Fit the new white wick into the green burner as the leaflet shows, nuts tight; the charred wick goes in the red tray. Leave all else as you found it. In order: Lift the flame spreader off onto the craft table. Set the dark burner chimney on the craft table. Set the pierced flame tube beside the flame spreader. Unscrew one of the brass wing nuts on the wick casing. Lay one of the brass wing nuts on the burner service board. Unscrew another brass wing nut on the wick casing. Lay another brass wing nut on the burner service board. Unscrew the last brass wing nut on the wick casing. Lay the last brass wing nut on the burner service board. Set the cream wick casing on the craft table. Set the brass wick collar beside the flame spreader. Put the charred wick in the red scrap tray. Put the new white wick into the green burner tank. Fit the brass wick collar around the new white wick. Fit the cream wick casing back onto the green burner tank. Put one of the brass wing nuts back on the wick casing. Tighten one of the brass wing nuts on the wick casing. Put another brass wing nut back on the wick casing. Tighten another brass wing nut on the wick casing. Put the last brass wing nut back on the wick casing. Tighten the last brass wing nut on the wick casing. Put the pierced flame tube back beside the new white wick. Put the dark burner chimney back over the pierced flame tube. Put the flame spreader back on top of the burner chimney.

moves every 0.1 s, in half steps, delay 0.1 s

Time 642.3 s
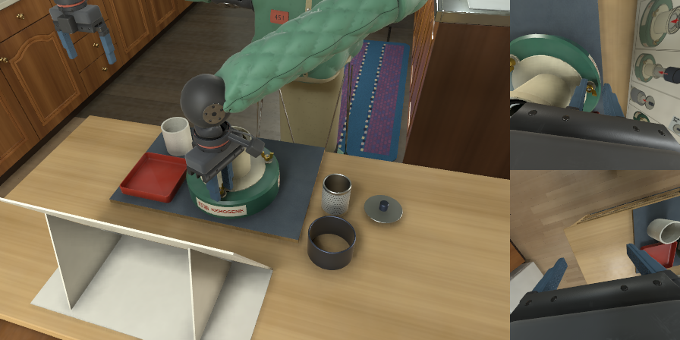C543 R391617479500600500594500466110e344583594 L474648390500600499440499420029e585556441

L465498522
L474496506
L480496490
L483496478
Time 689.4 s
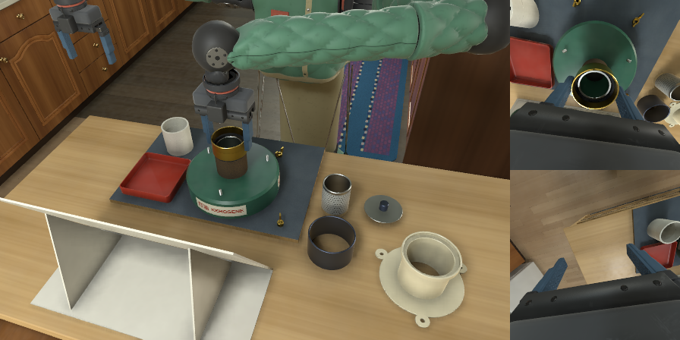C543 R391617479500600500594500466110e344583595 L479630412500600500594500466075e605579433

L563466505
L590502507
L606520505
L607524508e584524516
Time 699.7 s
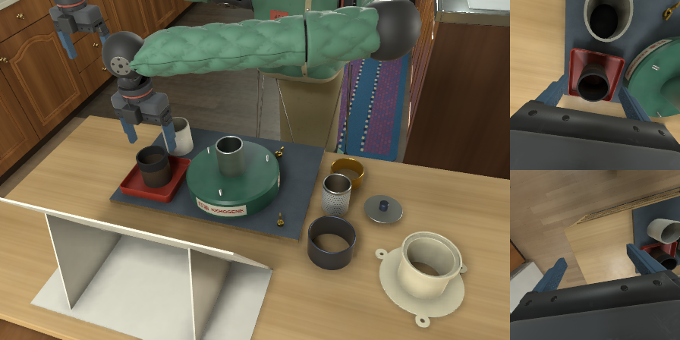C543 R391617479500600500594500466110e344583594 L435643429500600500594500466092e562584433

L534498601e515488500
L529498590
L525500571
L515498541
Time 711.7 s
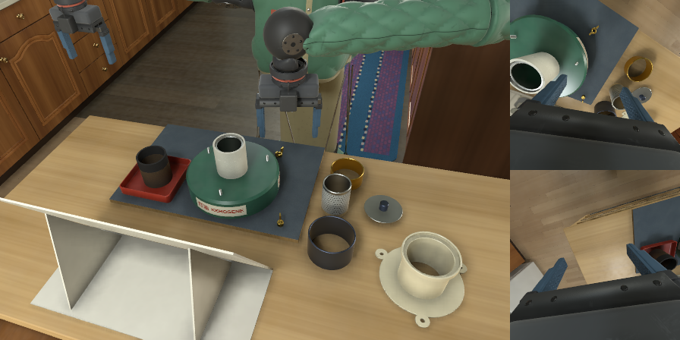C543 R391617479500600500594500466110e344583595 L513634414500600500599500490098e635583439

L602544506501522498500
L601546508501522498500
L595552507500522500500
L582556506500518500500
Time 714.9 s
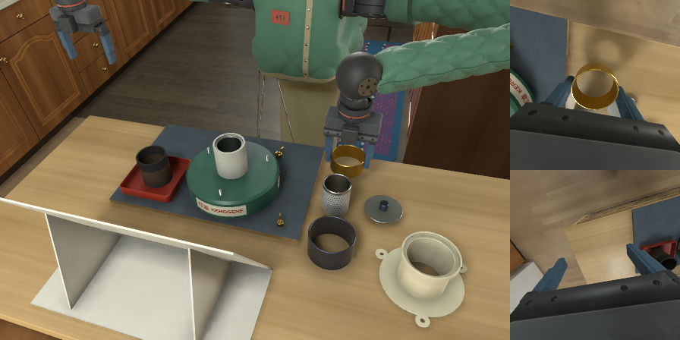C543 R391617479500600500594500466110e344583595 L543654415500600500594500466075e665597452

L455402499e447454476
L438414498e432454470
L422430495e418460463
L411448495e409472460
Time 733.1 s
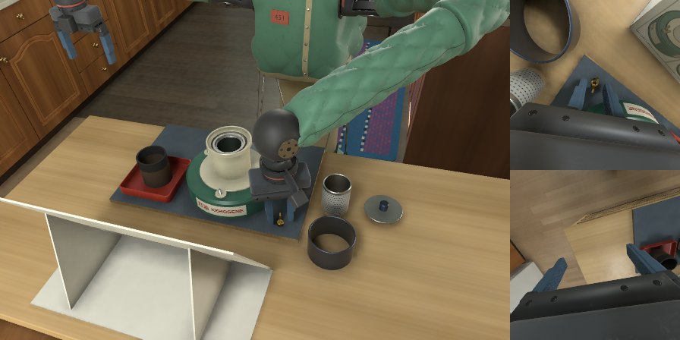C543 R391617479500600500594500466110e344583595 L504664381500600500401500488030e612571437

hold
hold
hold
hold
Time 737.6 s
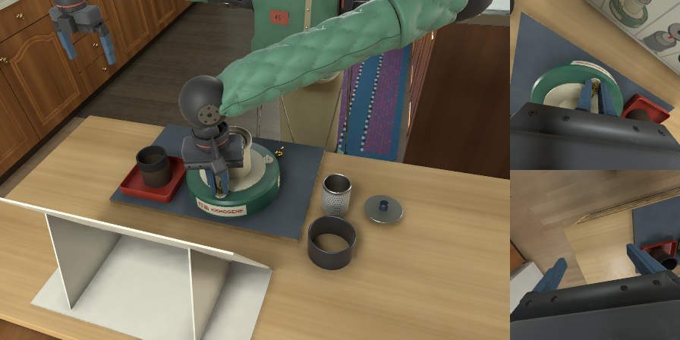C543 R391617479500600500594500466110e344583595 L473651392500600500400500507013e591568436

hold
hold
hold
hold
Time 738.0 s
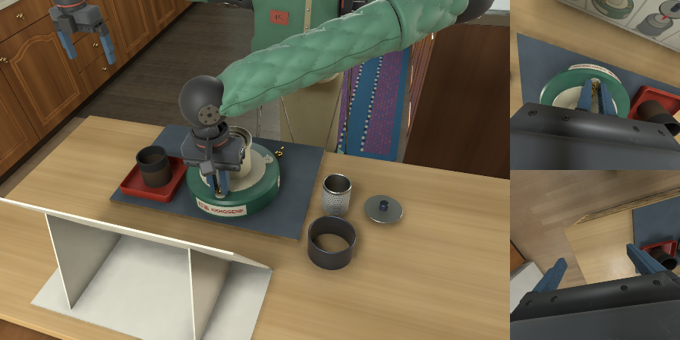C543 R391617479500600500594500466110e344583595 L473651392500600500402500521023e591569435

hold
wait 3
L503496503
L501496503
hold
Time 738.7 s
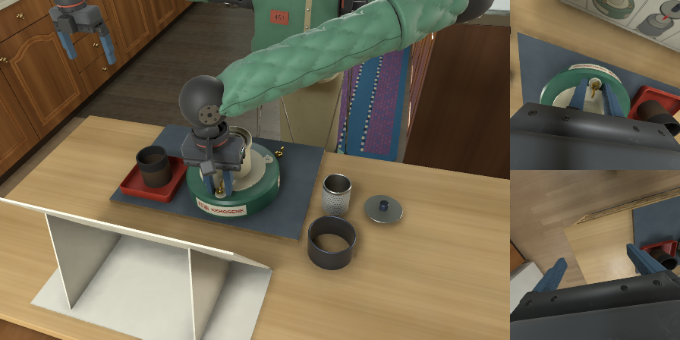C543 R391617479500600500594500466110e344583595 L474651392500600500402500521029e591569435

L501498503
hold
hold
L510488513
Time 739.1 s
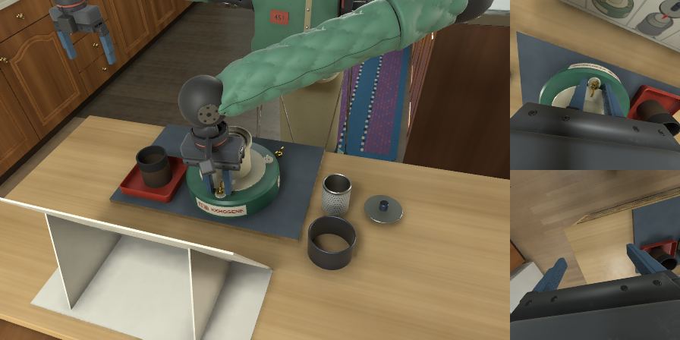C543 R391617479500600500594500466110e344583595 L473651392500600500402500521029e591569435

L517480522
L519484521
L522494516
L529498503
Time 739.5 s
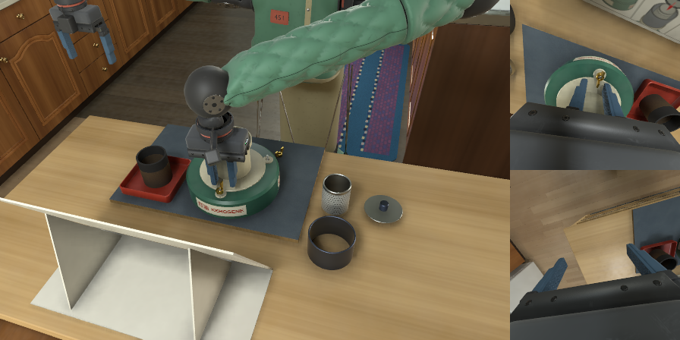C543 R391617479500600500594500466110e344583595 L476648396500600500402500521029e594567436

L533498494
L526498489
L518496482
L506496466
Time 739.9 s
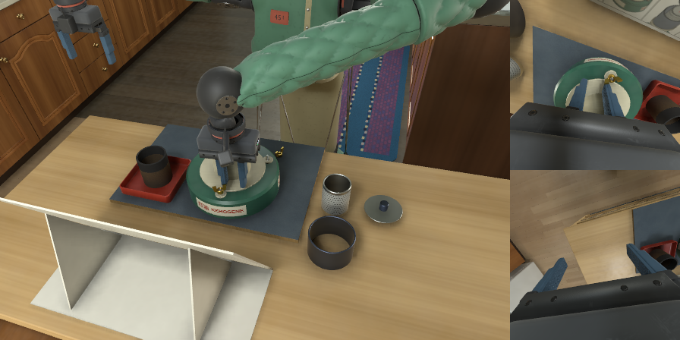C543 R391617479500600500594500466110e344583595 L482648393500600500402500521029e599568436

L495498455
L488498462
L484498480
L476496496
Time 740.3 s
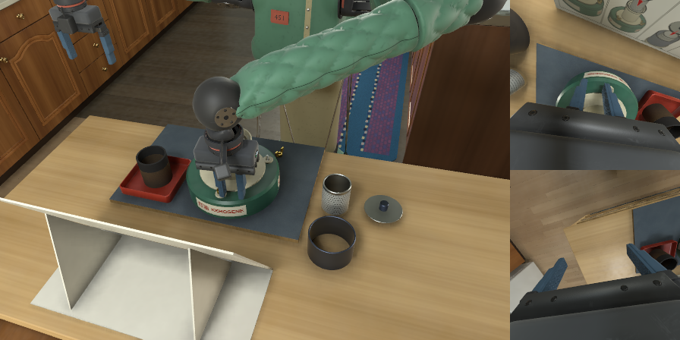C543 R391617479500600500594500466110e344583595 L479649386500600501402500521029e595570435

L471496507
L477496514
L484496522
L500496537
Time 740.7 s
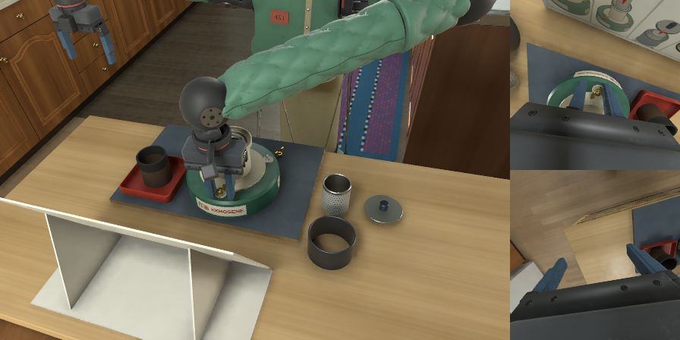C543 R391617479500600500594500466110e344583595 L474649388500600500402500521029e591570435

L510496548e504494502
L518496540
L520498524
L528500505
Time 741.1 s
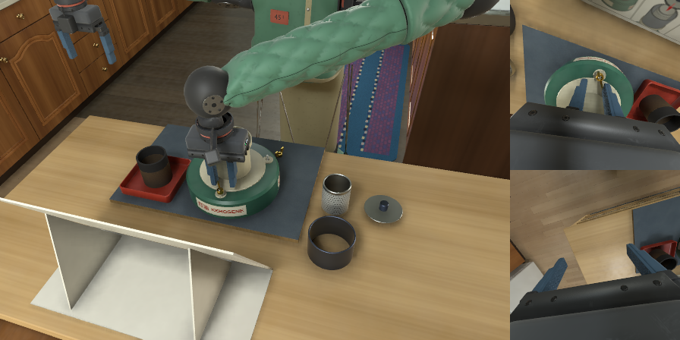C543 R391617480500600500594500466110e344583595 L477648396500600500402500521029e595567436

L533498494
L529498488
L521498481
L508498466
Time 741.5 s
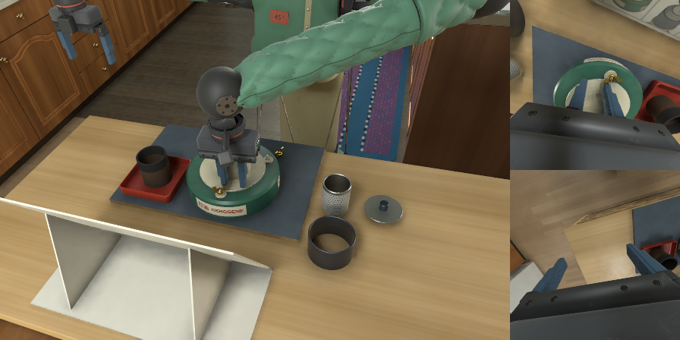C543 R391617479500600500594500466110e344583595 L482649393500600500402500521029e599568436

L495498455
L488498462
L482498480
L476496496
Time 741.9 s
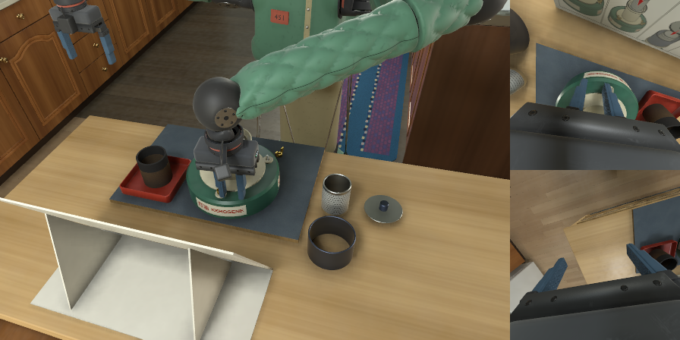C543 R391617479500600500594500466110e344583595 L479649386500600501402500521029e595570435

L472496506
L477496514
L486496522
L500496537e490494502
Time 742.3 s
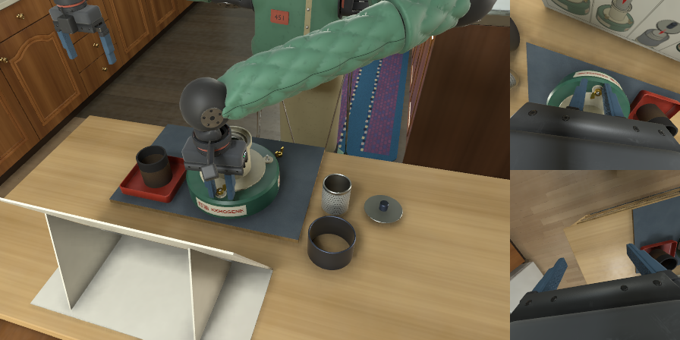C543 R391617479500600500594500466110e344583595 L474649388500600500402500521029e591570435

L510496548e503494503
L517496542
L520498524
L529498503
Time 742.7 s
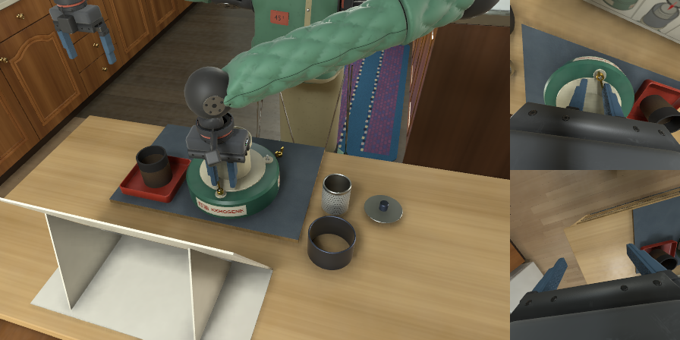C543 R391617480500600500594500466110e344583595 L476649396500600500402500521029e594568436

L535498495
L529498488
L518498482
L506496474
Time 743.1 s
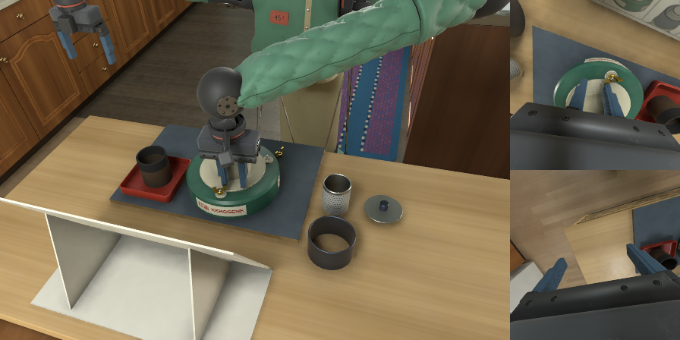C543 R391617479500600500594500466110e344583595 L482649393500600500402500521029e599568436

L499494471
L501486483
L500478500
L473482513
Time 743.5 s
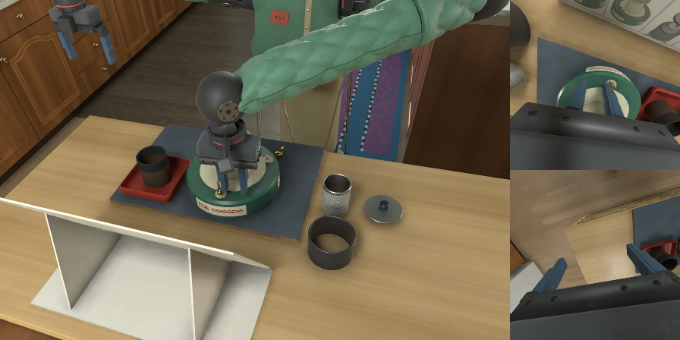C543 R391617479500600500594500466110e344583595 L481647390500600500402500521029e598569436

L446494516
L456516512e440514492
L485534505
L502524501
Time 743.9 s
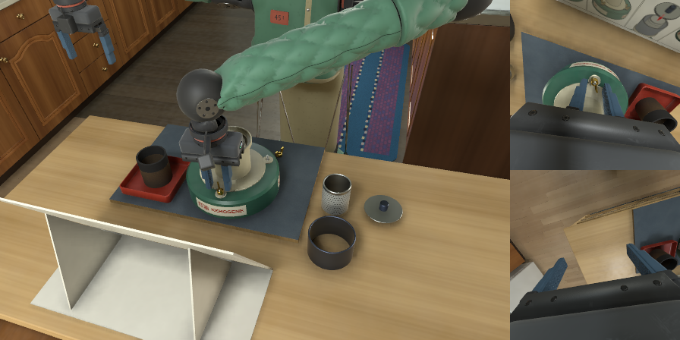C543 R391617479500600500594500466110e344583594 L473650392500600500402500521029e590569436

hold
hold
L503496503
hold
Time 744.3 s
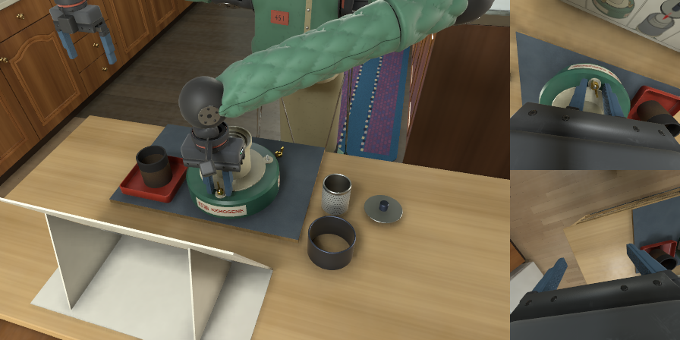C543 R391617479500600500594500466110e344583595 L473651392500600500402500521029e591569435

L502498501
L502498501500500500471
hold
hold
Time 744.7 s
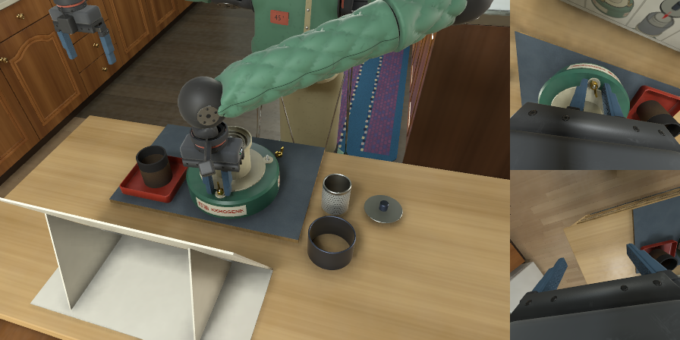C543 R391617479500600500594500466110e344583595 L473651392500600500402500521017e590570435

L501496503
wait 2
L501496503500526500500
L501496503500570500500
L501496503500600500500
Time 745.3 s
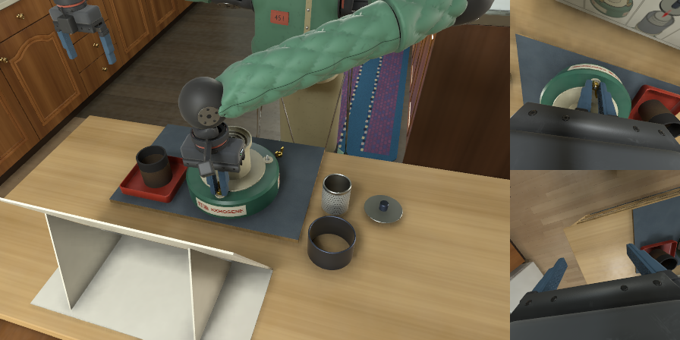C543 R391617479500600500594500466110e344583595 L473651392500600500406500535012e591572435

L501496503499610502500e490534487
L501496503499610502500
L501496503500610500500
L501496503500612500500
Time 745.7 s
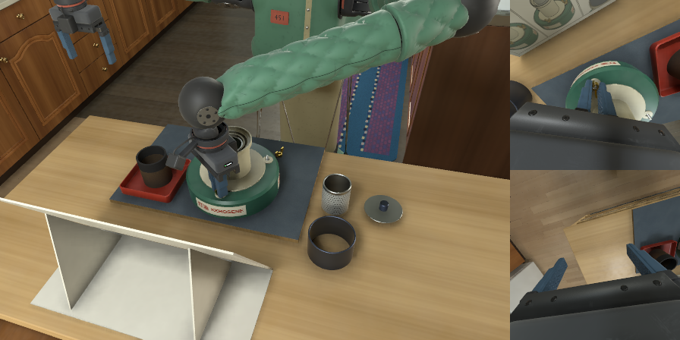C543 R391617479500600500594500466110e344583595 L473651392500600500462500593012e593577433

L501496503501610503500e491534490
L501496503502612501500
L501496503500610500500
L501496503502612501500
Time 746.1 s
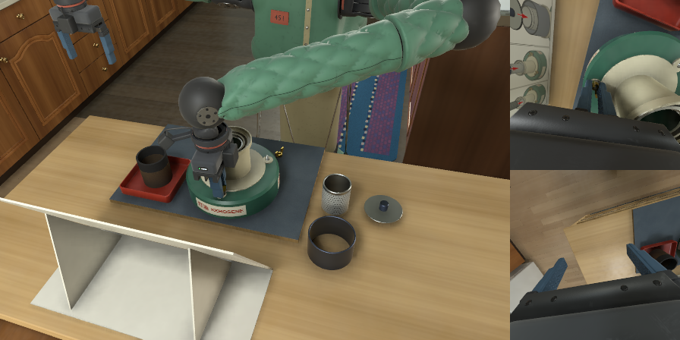C543 R391617479500600500594500466110e344583595 L473651392500600500533500594012e593581432

L501496503502610501500e488530493
L501496503500612500500
L501496503500610500500
L501496503502610501500e490528494
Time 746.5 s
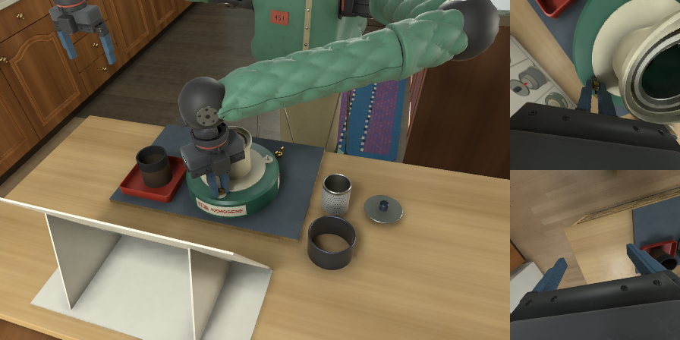C543 R391617479500600500594500466110e344583595 L473651392500600500593500537012e594586431

L501496503502612501500
L501496503500600500500
L501496503500576500500
L501496503500548500500
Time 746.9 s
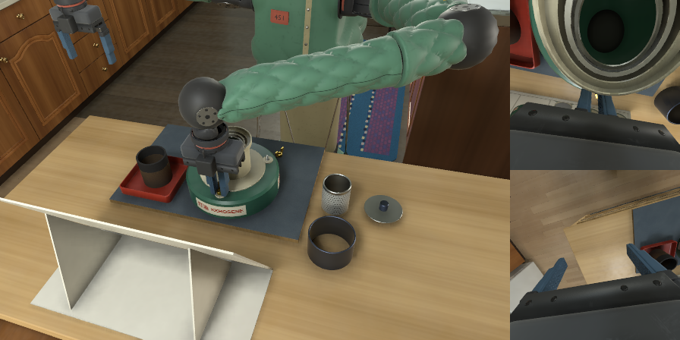C543 R391617479500600500594500466110e344583595 L473651392500600500593500462013e595590430

L501496503500524500500
hold
hold
L501496503499504502514
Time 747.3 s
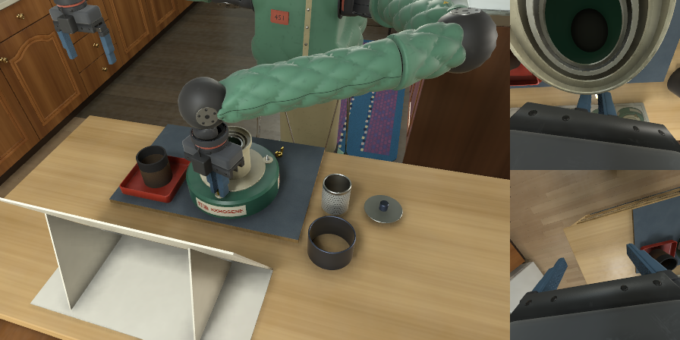C543 R391617479500600500594500466110e344583595 L473651392500600500583500444013e595591429

hold
L503496503500504500500
hold
L502494501e485500500
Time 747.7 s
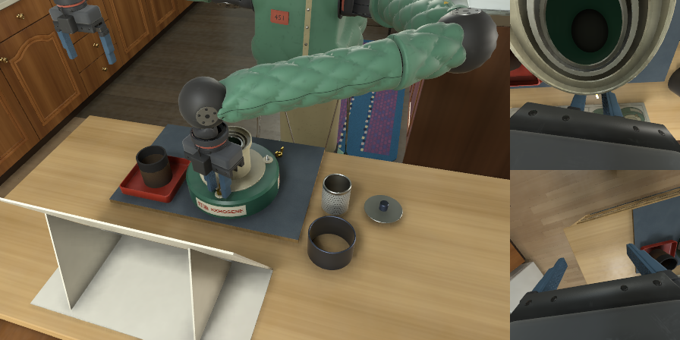C543 R391617479500600500594500466110e344583595 L473651392500600500582500443027e595591429

L503474499
L504450502
L505424504
L508404508
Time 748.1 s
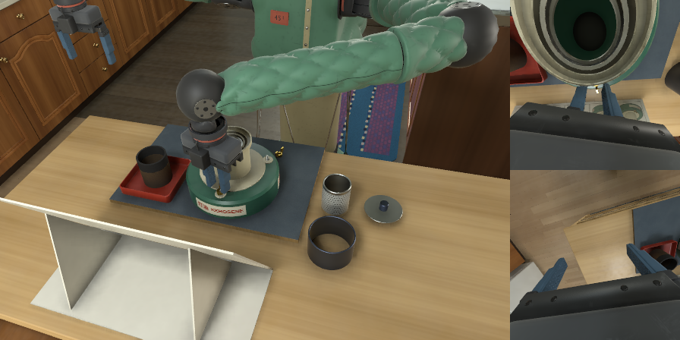C543 R391617479500600500594500466110e344583595 L473646392500600500582500443027e595588430

L514394514
L522404524500500500504e504460510
L534418543e523464512
L548438561e538472512
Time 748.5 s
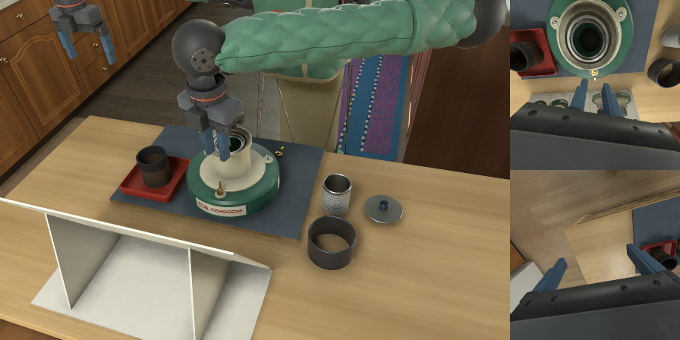C543 R391617479500600500594500466110e344583595 L476626395500600500582500443027e597578433

L558478574
L560510579
L558536579
L556550573502498501500e553524503
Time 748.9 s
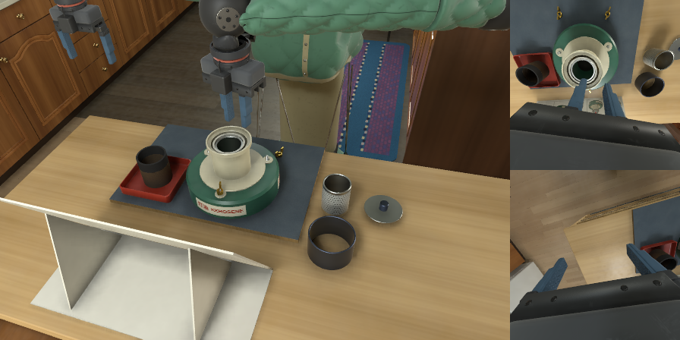C543 R391617479500600500594500466110e344583595 L488621412500600499582500443031e615576436

L553558570e550526504
L552560567e544530503
L547568563
L543574557
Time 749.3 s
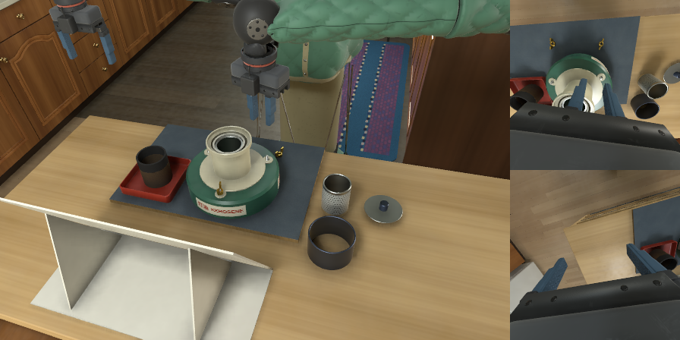C543 R391617479500600500594500466110e344583595 L498632425499600499582500443031e625579437

L535584545
L524584532e511540494
L514568519
L507546509
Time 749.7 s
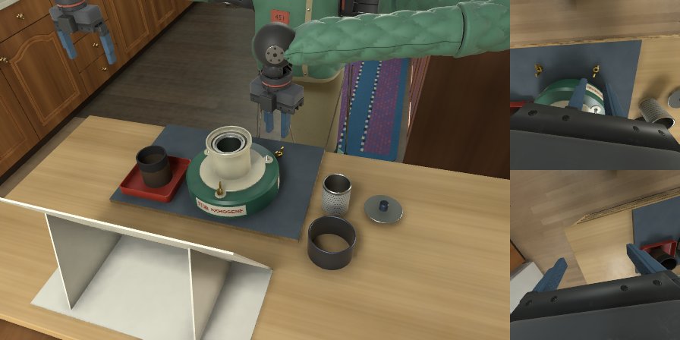C543 R391617479500600500594500466110e344583595 L506652436499600500582500443031e632589437

L503524503
L502504501
L504498502
hold
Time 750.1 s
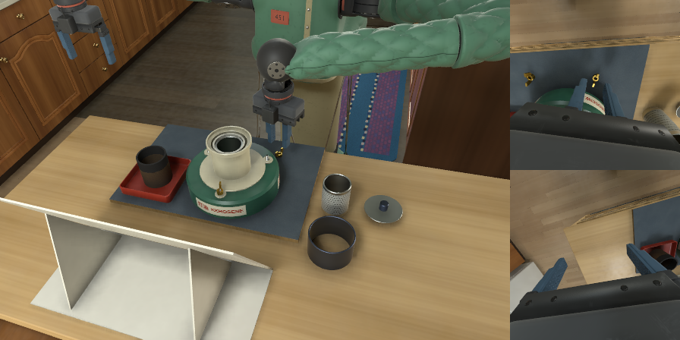C543 R391617479500600500594500466110e344583595 L506657436499600500582500443031e632590437

hold
hold
L502516501
L502536501
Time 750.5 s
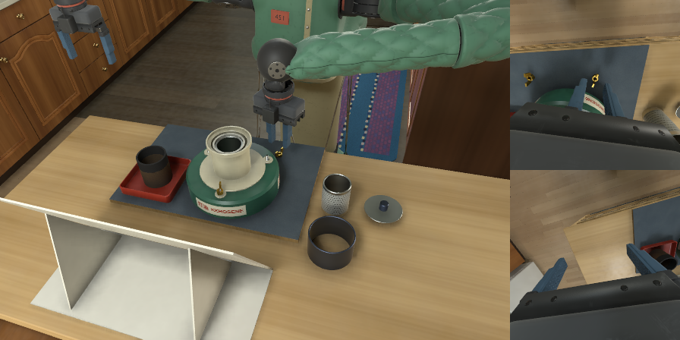C543 R391617479500600500594500466110e344583595 L506658436499600500582500443031e632591437

L502542501
L502534501e490516494
L502520501
hold
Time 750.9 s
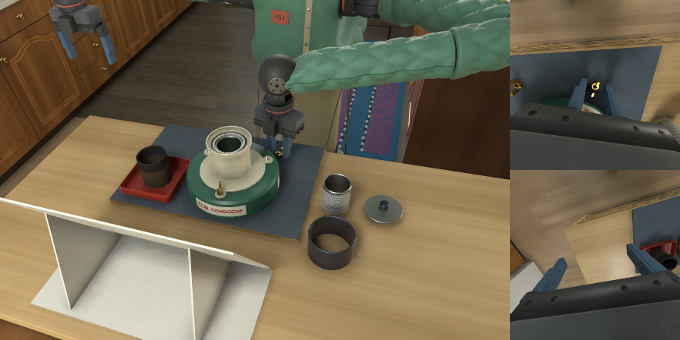C543 R391617479500600500594500466110e344583595 L506666436500600500582500443031e632594436

hold
hold
L504496502500500500470
hold
hold
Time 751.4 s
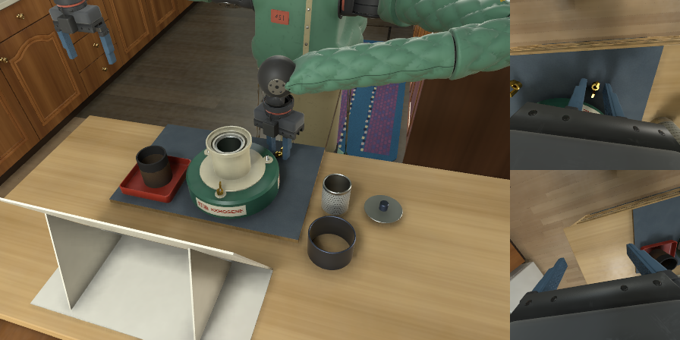C543 R391617479500600500594500466110e344583595 L506666436500600500582500443015e632594436

hold
L501494503
L502476501500498500500
L502452501500494500500
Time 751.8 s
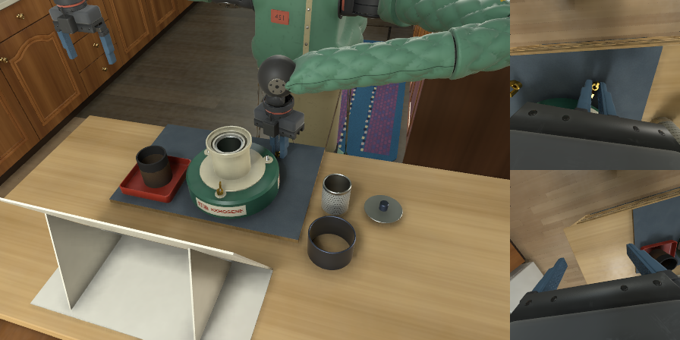C543 R391617479500600500594500466110e344583595 L506666436500600500582500443013e632594436

L501430498500478500500
L500422496500458500500e491462505
L499438493500434500500e491462505
L498460490500412500500e486472503
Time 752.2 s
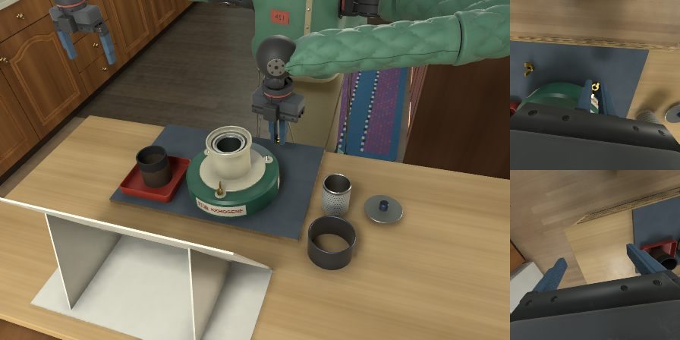C543 R391617479500600500594500466110e344583595 L506653435500600500591500458013e632588437

L496480488500406500500e483482499
L497488486500402500500e487484499
L498490488500402500500e486486498
L498490488500400500500e485484500
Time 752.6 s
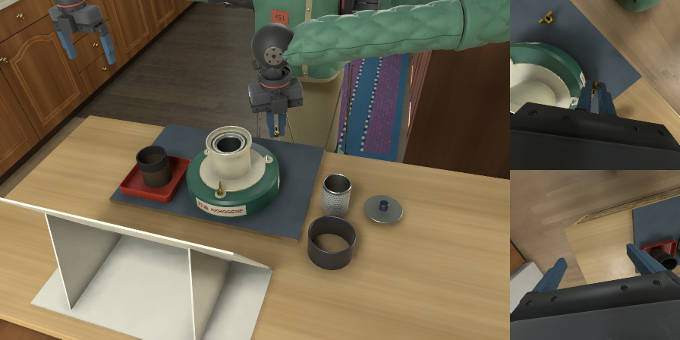C543 R391617479500600500594500466110e344583595 L505647433500600500596500527013e631582438

L498490488500402500500e485484500
L496490488499400502500e485484500
L496490488499402502500e483484499
L498492488500400500500e480480500
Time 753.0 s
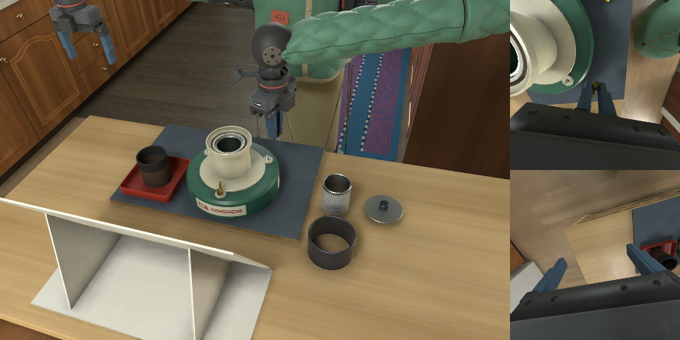C543 R391617479500600500594500466110e344583595 L504645430500600500551500586013e629577439

L496490488500402500500e480480500
L496488488500400500500e480482500
L498488488500402500500e482482501
L498490488498402499500e480478502
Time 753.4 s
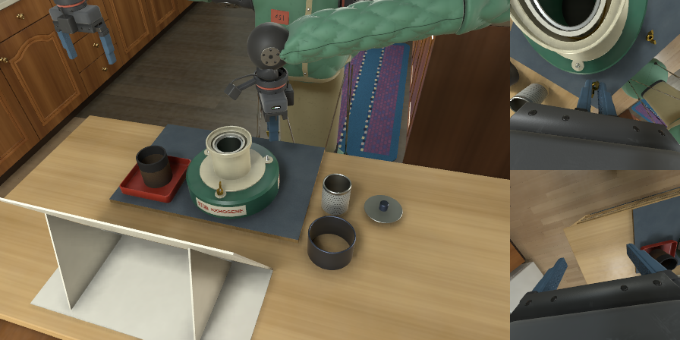C543 R391617479500600500594500466110e344583595 L502644426500600500469500595013e627570441

L496490488498400499500e480478502
L496490488499400502500e480478502
L496490488499402502500e480478502
L499490487500400500500e477476503
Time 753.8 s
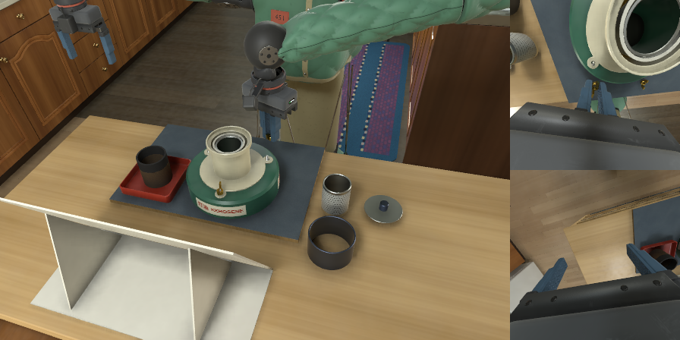C543 R391617479500600500594500466110e344583595 L501642423500600500412500547013e624564443

L498492488500402500500e474478504
L496490488500400500500e474476504
L496490488500402500500e472474506
L496488488500400500500e474472506
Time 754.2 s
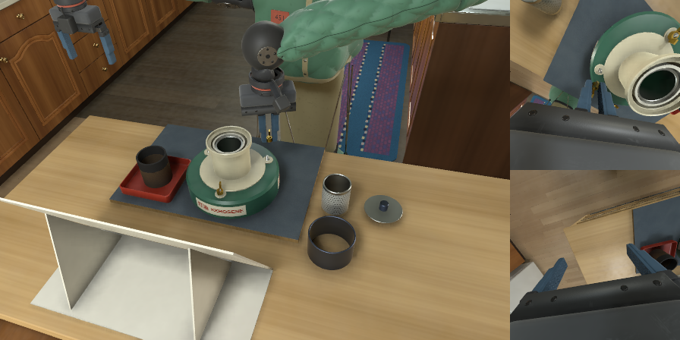C543 R391617479500600500594500466110e344583595 L500641421500600500401500483013e622559444

L498490488500400500500e472474506
L498490488500406500500e471472507
L499492491500426500500
L500492496500450500500
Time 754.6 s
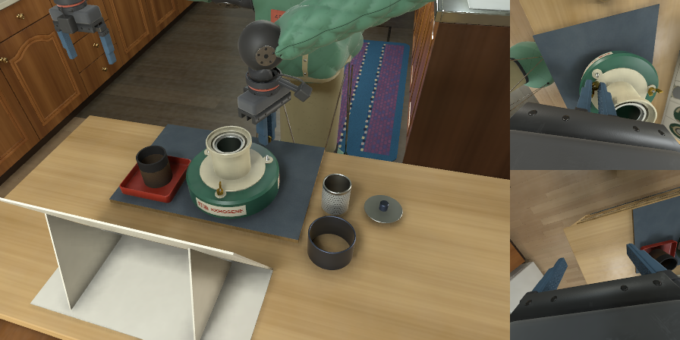C543 R391617479500600500594500466110e344583595 L499639417500600500444500417013e617550448

L501496498500474500500
hold
hold
L504496502499500502500
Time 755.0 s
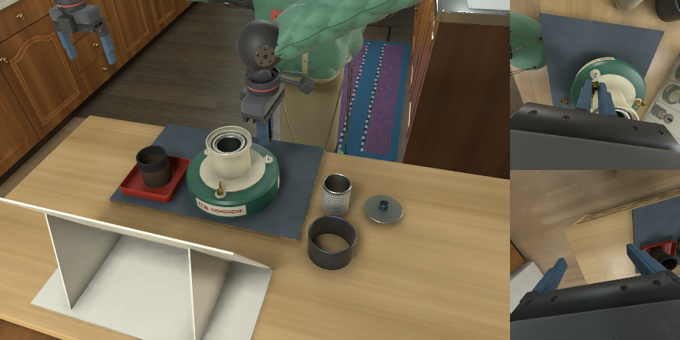C543 R391617479500600500594500466110e344583594 L499639417500600500459500409013e617549448

hold
L502500501
L502512501
L502528501
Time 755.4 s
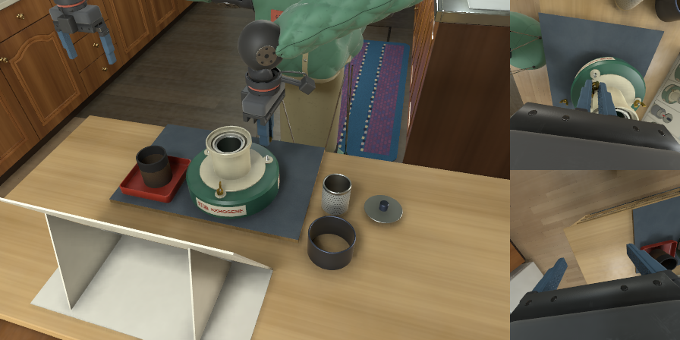C543 R391617479500600500594500466110e344583595 L499639417500600500459500409013e617549448

L502536501
L502534501
L504526502
L503518503
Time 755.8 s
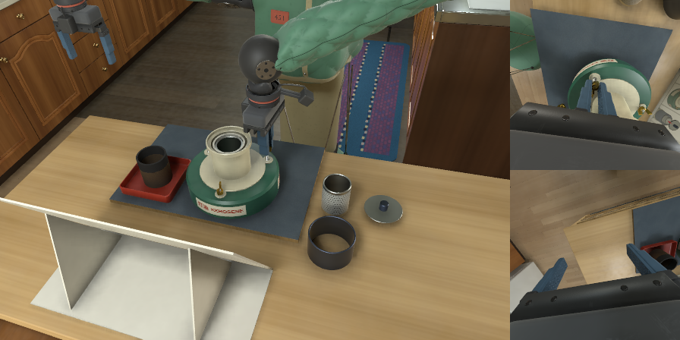C543 R391617479500600500594500466110e344583595 L498646417500600500459500409013e616552446

L503514503500498500500
L504512502
L502508501500500500500
hold
